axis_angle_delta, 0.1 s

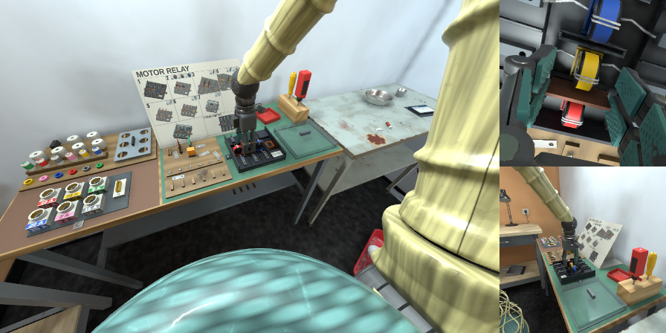R 635 -117 51, 0 0 -100, -99 -15 0, 59. Camera 127 -18 482, 66 -15 -74, -22 -98 0

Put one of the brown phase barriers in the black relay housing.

position: 0.0 0.0 -0.1; gripper: 6.9
